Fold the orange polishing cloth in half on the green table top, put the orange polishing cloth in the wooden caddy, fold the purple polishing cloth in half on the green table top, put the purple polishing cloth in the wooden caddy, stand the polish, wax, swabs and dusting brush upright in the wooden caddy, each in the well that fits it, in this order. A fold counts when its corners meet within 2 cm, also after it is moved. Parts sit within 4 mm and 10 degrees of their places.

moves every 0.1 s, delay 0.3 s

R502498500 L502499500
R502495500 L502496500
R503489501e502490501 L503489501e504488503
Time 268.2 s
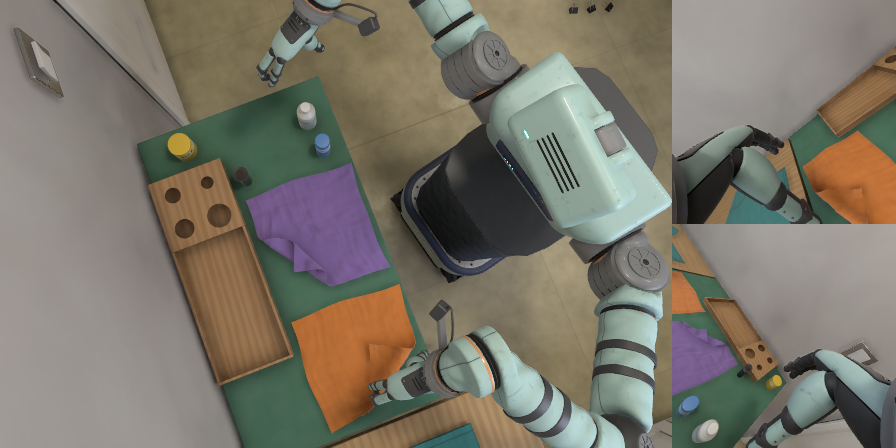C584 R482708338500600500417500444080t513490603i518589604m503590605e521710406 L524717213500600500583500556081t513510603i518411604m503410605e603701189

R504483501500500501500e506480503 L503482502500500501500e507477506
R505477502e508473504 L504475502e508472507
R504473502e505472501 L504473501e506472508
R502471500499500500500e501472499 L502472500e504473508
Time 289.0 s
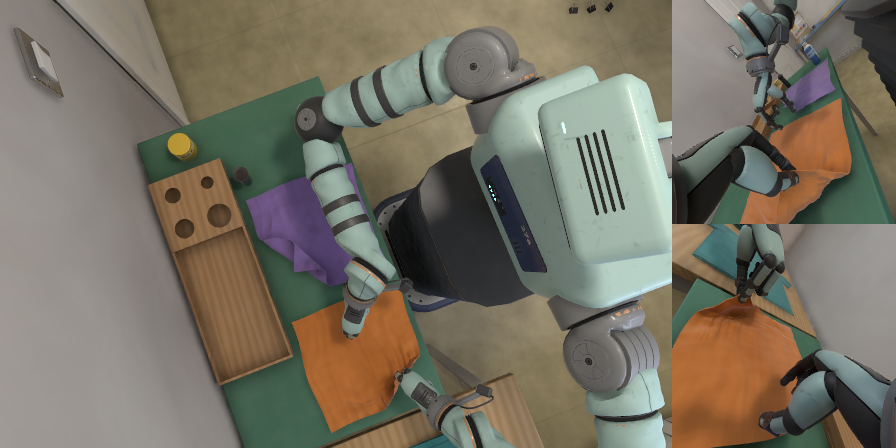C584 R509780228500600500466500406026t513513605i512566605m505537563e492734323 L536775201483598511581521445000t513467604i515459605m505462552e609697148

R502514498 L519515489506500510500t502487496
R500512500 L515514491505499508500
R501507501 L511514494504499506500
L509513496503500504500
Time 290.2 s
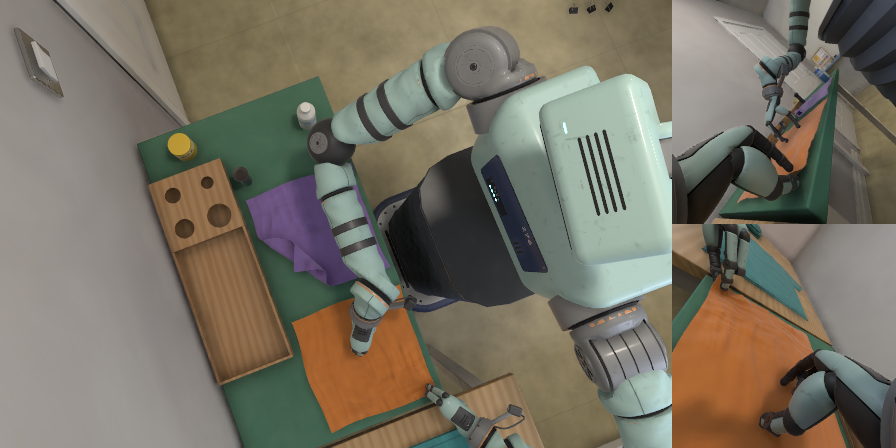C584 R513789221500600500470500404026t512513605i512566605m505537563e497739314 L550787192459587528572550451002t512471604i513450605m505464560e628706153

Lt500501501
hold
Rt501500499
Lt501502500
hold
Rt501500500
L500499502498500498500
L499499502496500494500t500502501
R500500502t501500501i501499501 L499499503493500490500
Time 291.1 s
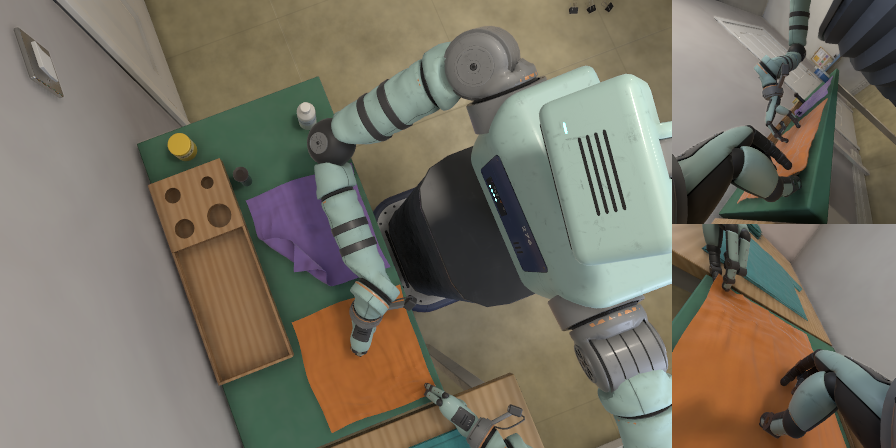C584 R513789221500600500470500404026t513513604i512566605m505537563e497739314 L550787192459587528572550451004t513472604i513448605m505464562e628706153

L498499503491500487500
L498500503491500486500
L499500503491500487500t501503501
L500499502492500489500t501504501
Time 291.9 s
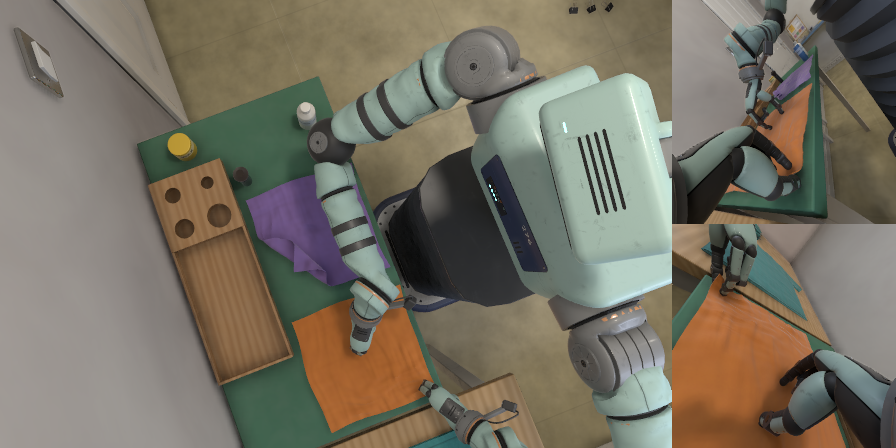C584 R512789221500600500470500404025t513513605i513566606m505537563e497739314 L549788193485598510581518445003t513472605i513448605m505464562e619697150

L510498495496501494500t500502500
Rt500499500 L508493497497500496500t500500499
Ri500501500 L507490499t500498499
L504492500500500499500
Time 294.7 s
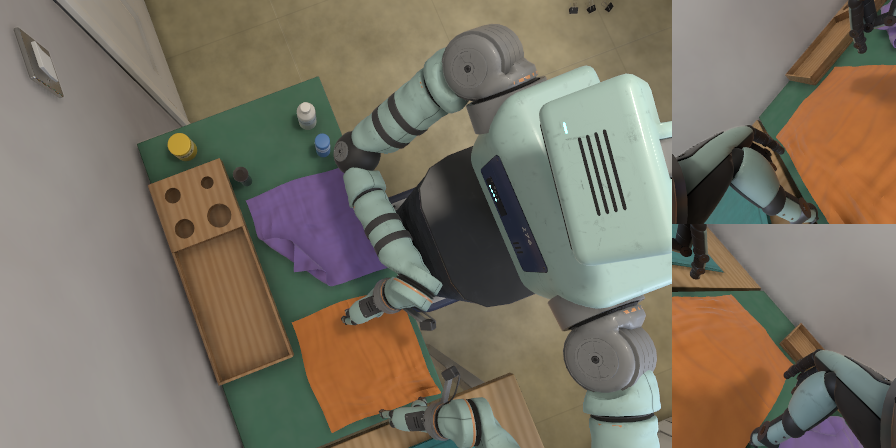C584 R512774235500600499408500462048t513498605i512580606m505537563e510752312 L531774186500600500595500531048t513502604i513420605m505464562e602695148

hold
R495505501501501500500 L495505499499500500500
R488513500 L489513497
R483518500e482488506 L485518496
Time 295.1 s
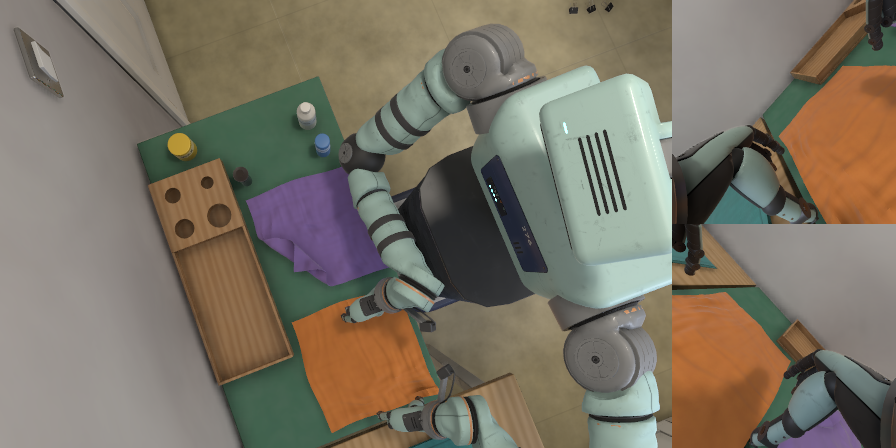C584 R513774235500600499406500465048t513498605i512580606m505537563e512753311 L531774186500600501594500534048t513502604i513420605m505464562e601695148

R481520500 L483520495
R486519500 L487520496
R493517501500500500500 L494517498
R498515502 L499514500
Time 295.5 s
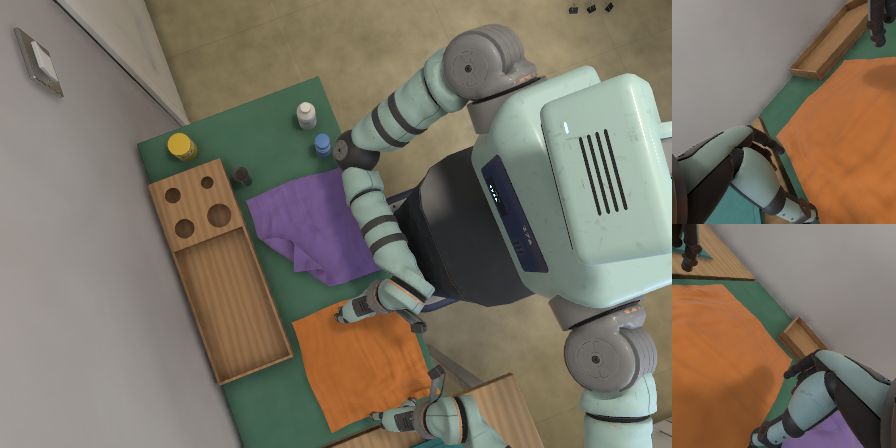C584 R508779235500600501406500466048t513498605i512580606m505537563e508750313 L526779184500600500594500534048t513502604i513420605m505464562e597700148

R500512502 L501511501
R501506501 L501506501
L500501502
R500501501t500504501i501496501m500500499
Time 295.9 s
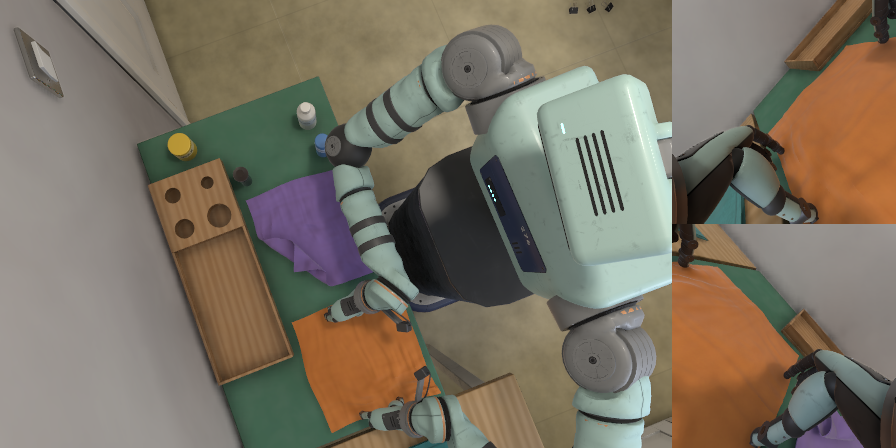C584 R503788235500600501406500466048t513498605i512580606m505537563e506749315 L522788183500600500594500534048t513502604i513420605m505464562e594707148

Rt500511501i501490501m500500497
Rt500518501i501483501
Rm500500497
Rt501515500m500500497
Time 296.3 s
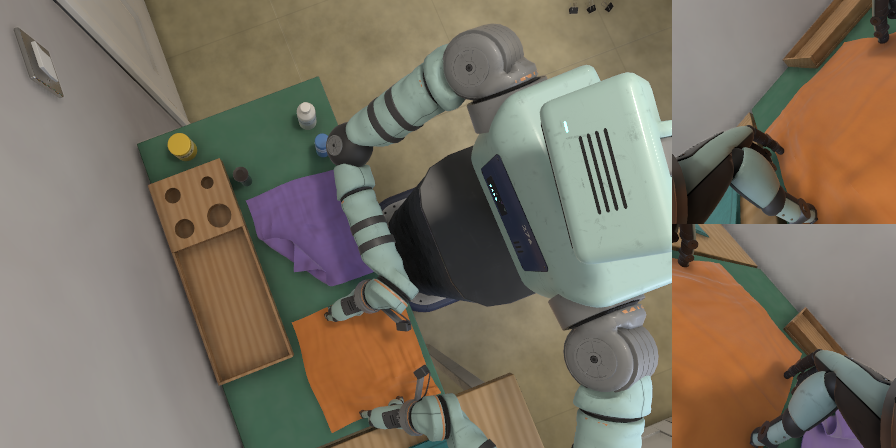C584 R504789235500600501406500466048t513498605i512580606m505537563e506749315 L523789183500600500594500534048t512502604i513420605m505464562e593708149

Rt501508500i501494500
Rt501501500i501500500m500500497
Rt500499499i500502499
Rt501505500i501496500m500500498 Lt500494500i500506500
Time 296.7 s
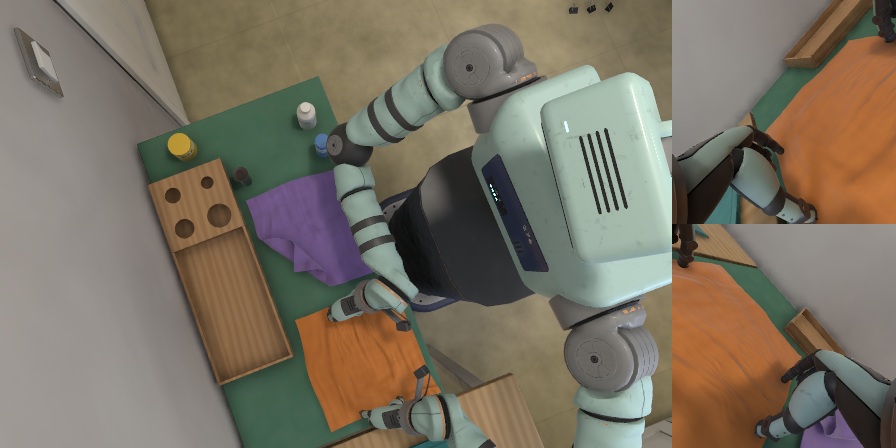C584 R504789235500600501406500466035t512507606i512571607m505537559e506749315 L523789183500600500594500534048t512502604i513420605m505464562e593708149

Rt501513499i501488499m500500498
R501502501t501518498i501484498 Li500506500
Ri501484498m500501498 L500501501t500498501i500507501
Rt502522496i502482496 Li500508501
Rt502523495i501485496
R498502501t502522495i501489497m500500499 Lt501499500i501506500
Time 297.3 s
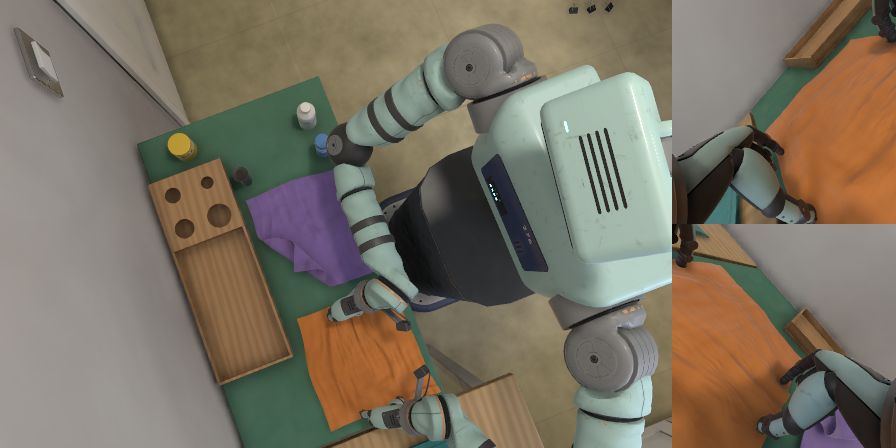C584 R504789235500600501406500466028t512511605i513566606m505537555e506749315 L523789183500600500594500534046t512502604i512422605m505464562e593708149

Rt502517496i501492498 Lt501496501i501504501
Rt501513497i501494499 Lt501487501i501511500m500500498
Rt501511497i501494498 Lt501479501i501519500m500500497
Rt501512496i501492497 Lt501477500i502522499
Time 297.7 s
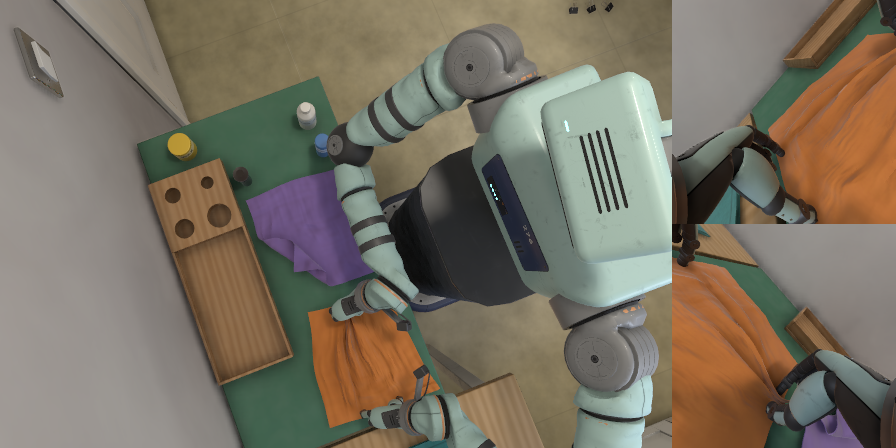C584 R504789235500600501406501466002t513528602i514546602m505538553e506749315 L522789183499600500594501534046t512503604i512424605m505464562e593708149

Rt501512496i501491497 Lt501478499i502519498m500500497
Rt501512496 Lt502478497i502517496m500500497
Rt501513495i501490496 Lt502478496i501513496
Ri501489496 L498502499499500501500t502477496i501508498m500500497
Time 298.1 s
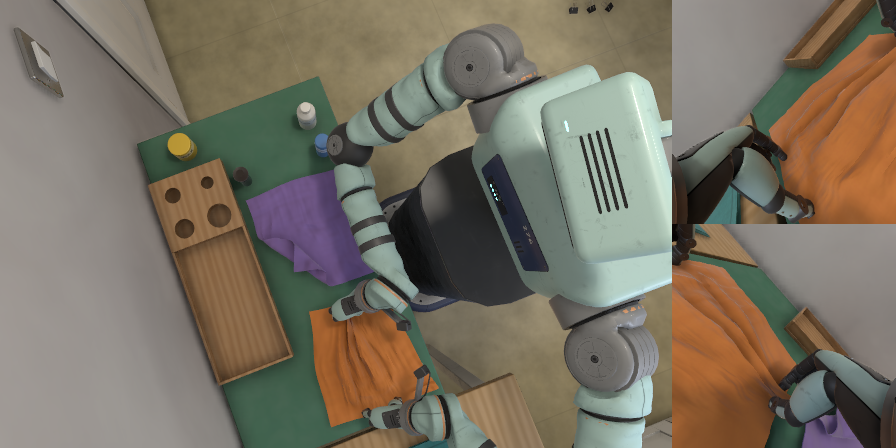C584 R504789235500600501406500466000t513531602i515546602m505538553e506749315 L522789183499600500594501534034t512495605i513435606m505464560e593708149

Lt502478496i501507499
Rt502513495 L498502500t502480496i501506499m500500497
Lt502483496i501507498m500499498
Rt502513496 Lt501485496i500506498
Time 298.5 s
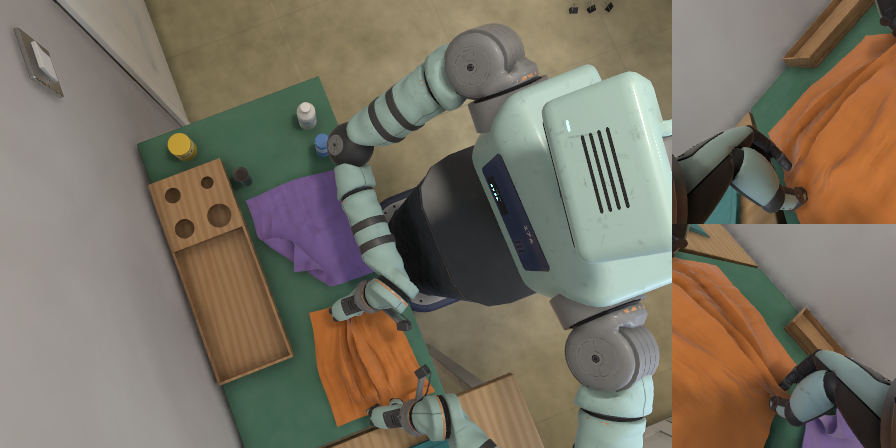C584 R504789235500600501406500466000t513532602i514546603m505538553e506749315 L523789183500600500594500534014t513485604i515452602m505464556e593708149

R500499501t502512497i502491497 L500499501t500492499i500505499m500499499
R500497502t501511496i501492497 L501496501
R501497502t501510496
Rt501510497i501491497 Lt501493498i501506498
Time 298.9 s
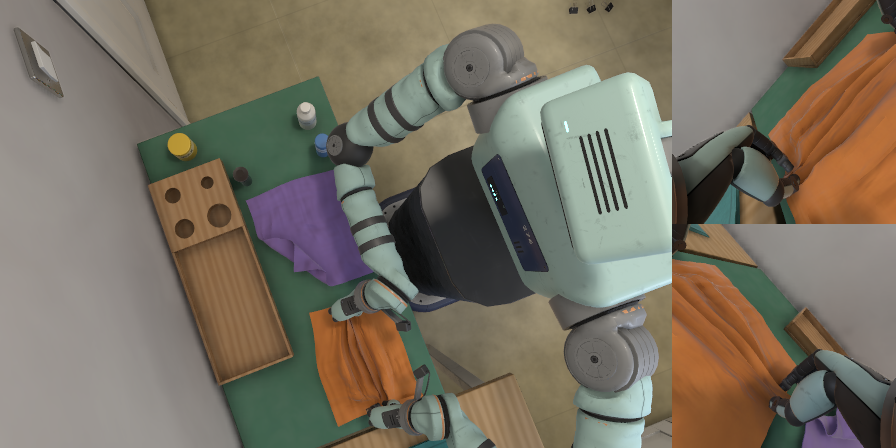C584 R504789234500600501406500466000t513532603i514546603m505538553e506749315 L522789183500600499594500534000t514471602i515456602m505463553e593708149

Ri501492497 Li501507498
Rt501509497
Rt501510497
hold
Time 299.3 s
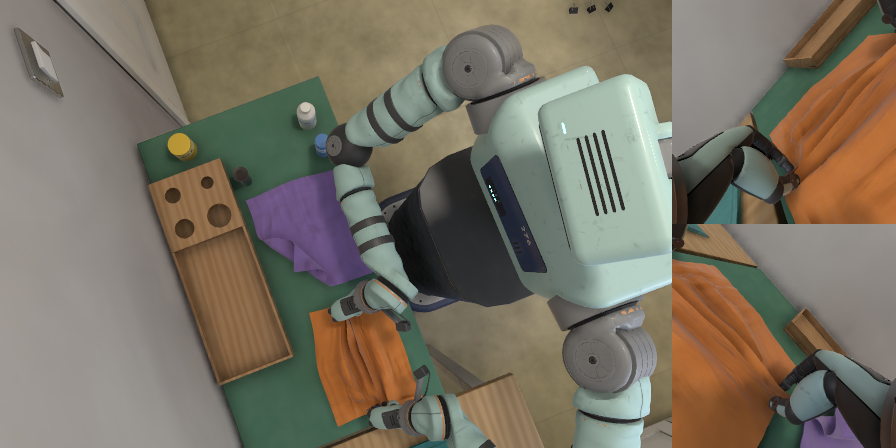C584 R503789235500600501406500466000t512532603i514546604m505538553e506749315 L522789183499600499594501534000t513470603i515456603m505463553e594708149

R500498501t501509497 L500498501
R500491501 L500491501
R499482501e496495497 L499482500
R498478500 L499478500
R498480500 L499479501
R500486501 L499486501
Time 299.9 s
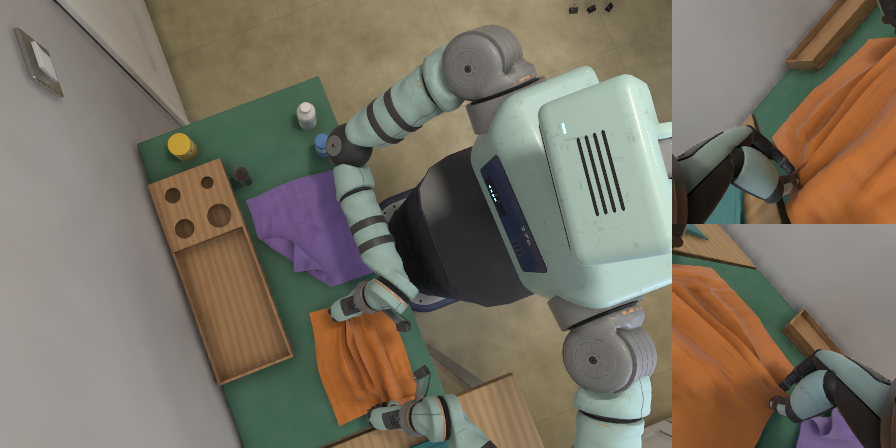C584 R503786235500600501406500466000t512533604i514547604m505538553e506749315 L522786183499600499594501534000t513470603i515456603m505463553e594707148

hold
R500498501
hold
hold
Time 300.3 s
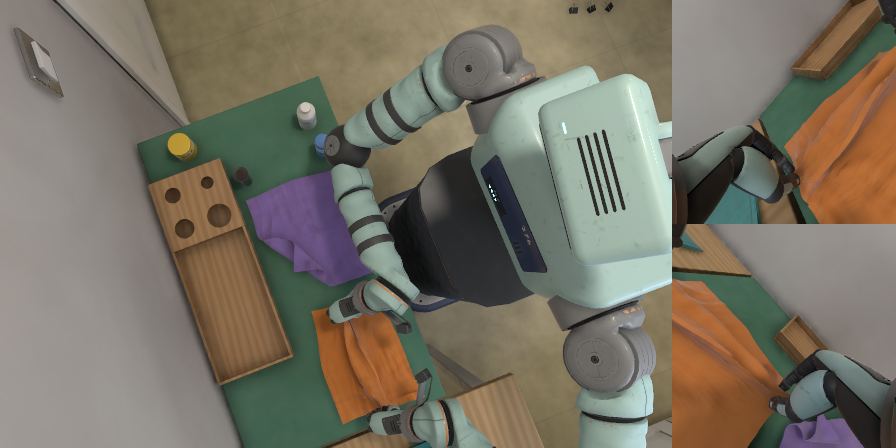C584 R503779234500600501406500466000t512533604i514547604m505538553e505748314 L522779182499600499594501534000t513470603i515456603m505463553e595702148

R498494500 L497487500
R495489498499499500500 L494475499500499499500e497483499
R491484496 L490469498e494479500
R485480495 L484467497
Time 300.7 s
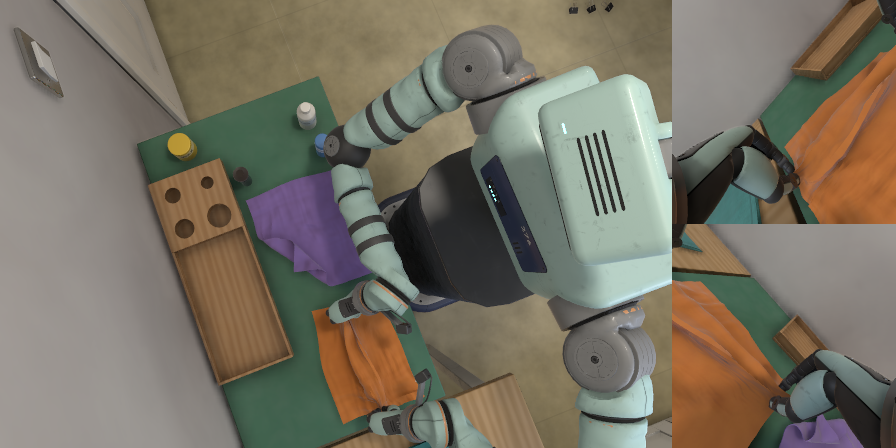C584 R502779234500600501406500466000t512533604i514547604m505538553e505748314 L521779182499600499594501534000t513470603i515456603m505463553e595702148

R479476493 L478466493
R474473491 L473468491
R470476489e486477492 L471474490
R470482489 L470481489
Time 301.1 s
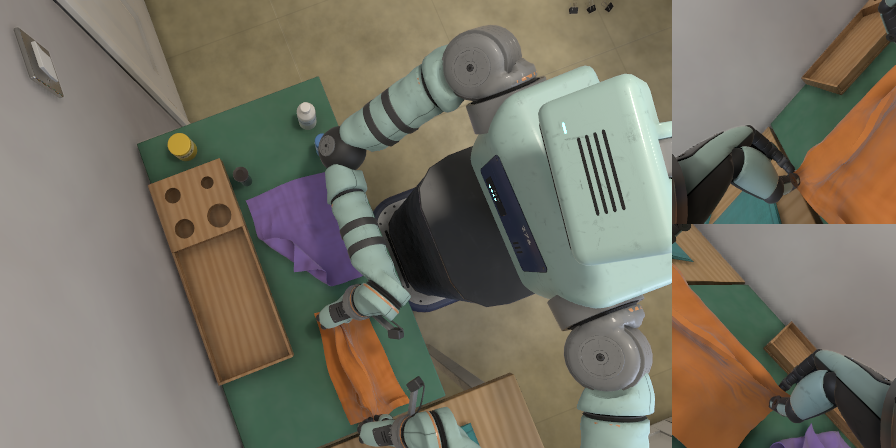C584 R497772232500600500406500465000t512533604i514547604m505538553e502744312 L515766180500600499594500535000t513470603i515456603m505463553e593694148

R474489492 L474489491
R480495494 L480496493
R489497497 L489498497
R499499500499499501500 L499499501
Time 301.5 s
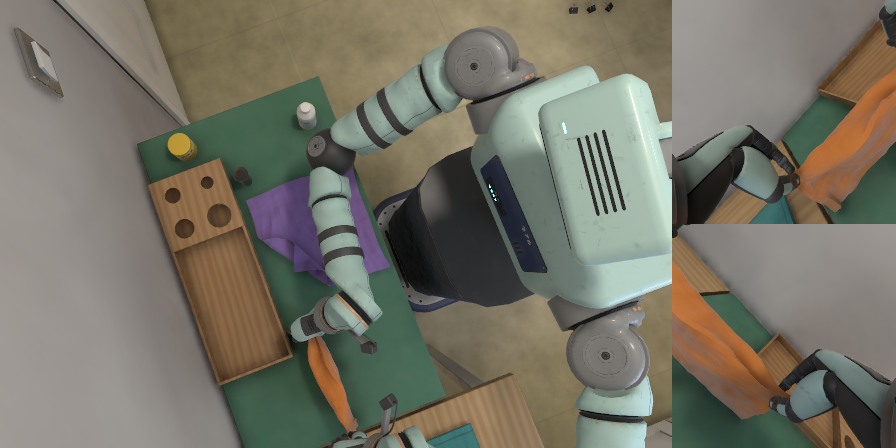C584 R484763227500600500406500465000t512533604i514547604m505538553e497736308 L502756175501600500594500535000t513470603i515456603m505463553e587690149

R509504505498499504500 L511504505499500504500
R517509508497500506500 L521511509498500507500
R522513509497501509500 L528516512496500509500
R525517510496500510500 L532520513496500510500
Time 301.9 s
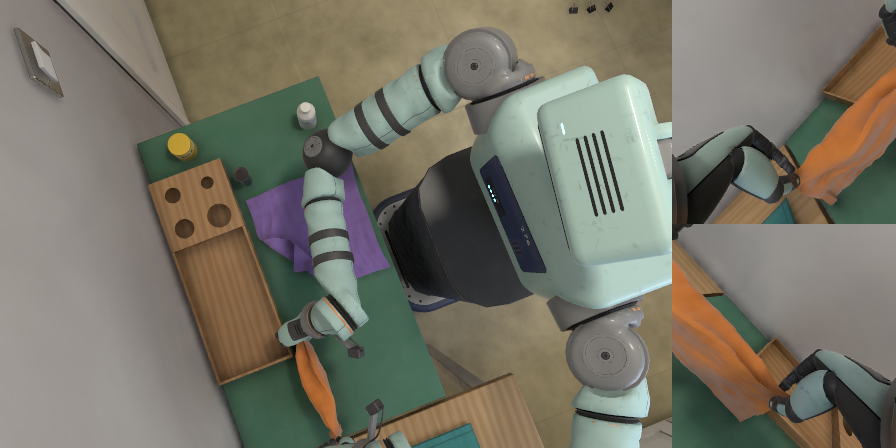C584 R480763225499600500407499464000t512533604i514547604m505538553e496733307 L499756174500600499594501535000t513470603i515456603m505463553e584691149

R526520510496500511500e509517510 L532523513496500511500
R524521511496500511500e509516508 L530525513496500511500i501506498
R523521510496500511500i501491497e511516507 L529526512496500511500
R523521509496500511500e513515506 L528526512495500511500
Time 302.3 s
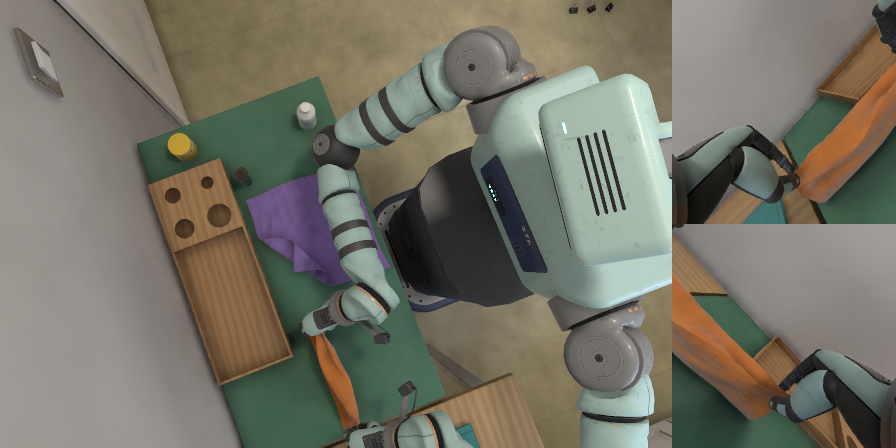C584 R489770229485599494408484465000t512533604i514547604m505538553e499740312 L511765179486599494592516535000t513470603i515456603m505463553e593695148

R521519509496500510500e512513504 L525525511496500511500t500492498
R518517508496500509500 L522524510496500510500
R516516507497500508500 L519522509496500509500e509525506
R515514507497500507500 L517520508497500508500i501507498
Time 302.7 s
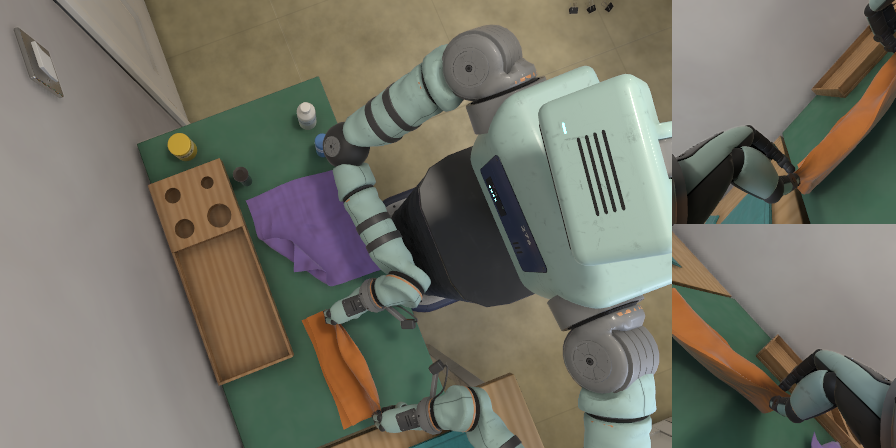C584 R499780232469594488412466467000t512533604i514547604m505538553e504748315 L523776183469594488588533533000t513470603i515457603m505463553e601706148

R514510507498500505500 L516514507498500505500i501508497
R513505506499500503500t502509497 L514507506499500502500t501492497
R508501504 L508502504t501491497
R503500502
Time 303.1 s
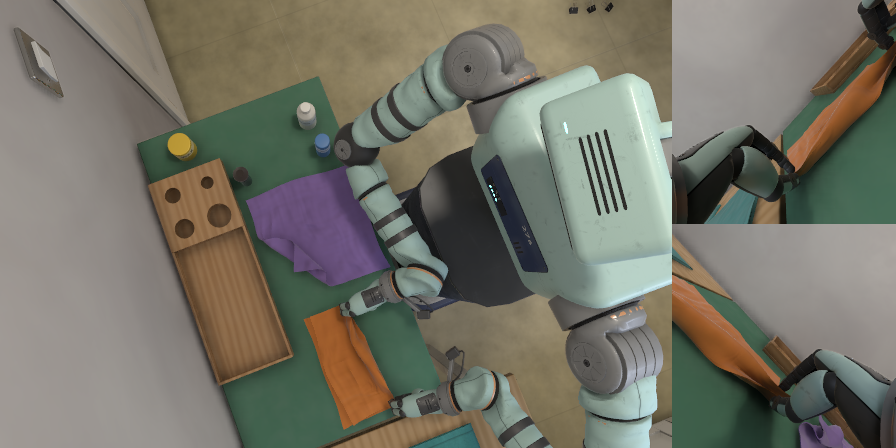C584 R505787235458589484417455468000t512533604i514547604m505538553e509753316 L531786186458589484583545532000t513470603i515456604m505463553e606717151

hold
hold
hold
Rt501504498i501496498m500500502 L501498501t500496499i500502499m500500502
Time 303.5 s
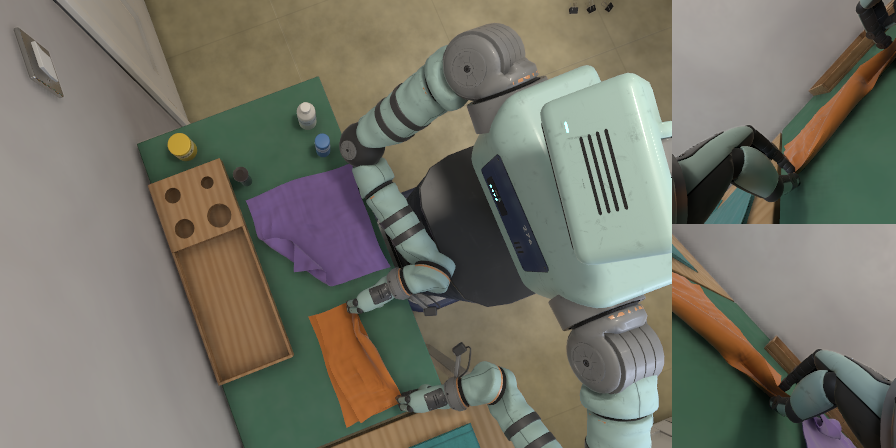C584 R508788236456588483417453469000t512533604i514547604m505538553e512755317 L534788187457589483583546532000t513470603i515457604m505463553e609719152

Rt501493500i500506500m500499503 Lt500505501i499491501m500501503
Rt500486501i499513501m500499508 Lt499512501i498484501m500501507
Rt500485501i499514501m500499505 Li498484501m500500505
Rt500486501i499509501 Lt499511501m500500503
Rt500486501i500503500m500500502 Lt500511501m500500502
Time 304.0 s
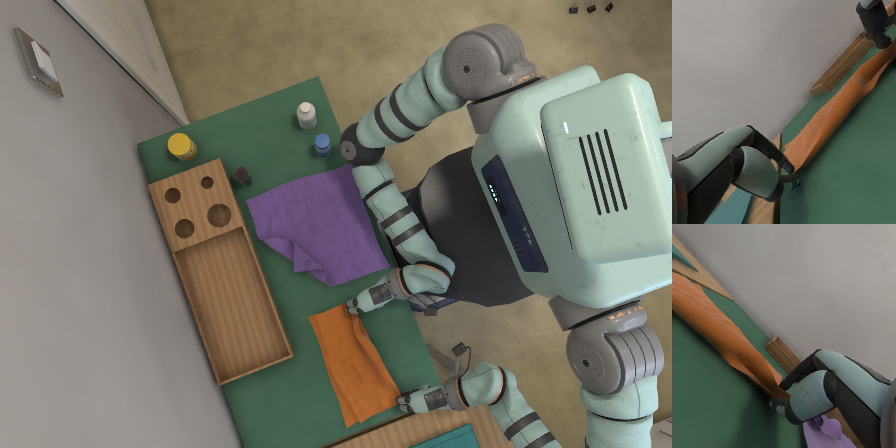C584 R508788236456588483417453469000t513530603i514550604m505537555e512755317 L534788187457589483583546532001t513471604i514453604m505463555e609719152

Rt500486502m500500503 Lt500512501m500500502
Rt499485502 Lt500513501
Rt499484502 Lt500513501m500500502
Rt500483502 Lt499513502
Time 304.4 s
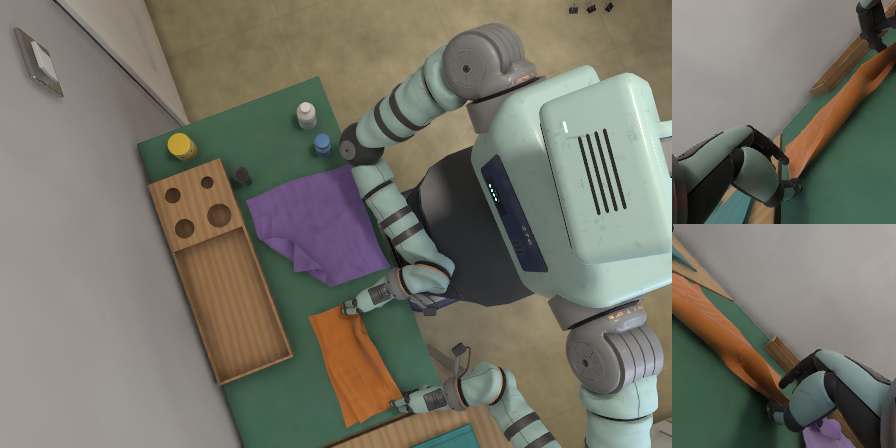C584 R508788236456588483417453469011t513525603i513561605m505536560e512755317 L533787187457589483583546532012t513476603i512439605m506464560e609719152

R502500501t500482502 Lt499514502
L502499501t499514502
R501499501t499481502 L502499501t500515502
R501498501 L501498501
R502498501t499482501 L501497501t500514501
